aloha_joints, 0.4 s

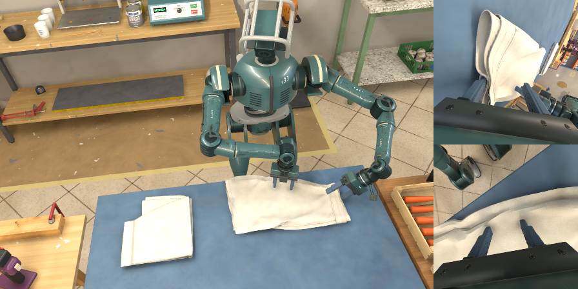R joints 81 14 -94 94 -100 84 101, 421 9 18, 1 0 -100, 34 94 0, 60. L joints 71 53 -84 77 -48 63 8, 518 195 48, 0 -78 -63, 1 -63 78, 74. Torso joints 331. Base. Camera 1367 -295 1289, -70 2 -72, 10 99 -6
[1.235, 0.916, -1.460, 1.350, -0.835, 1.107, 0.133, 0.67, 1.415, 0.238, -1.640, 1.636, -1.738, 1.474, 1.756, 0.55, 0.331, 0.000, 0.000, 0.000]

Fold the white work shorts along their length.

[1.236, 0.854, -1.444, 1.250, -0.818, 1.133, 0.108, 0.67, 1.414, 0.238, -1.641, 1.636, -1.738, 1.474, 1.755, 0.55, 0.331, 0.000, 0.000, 0.000]
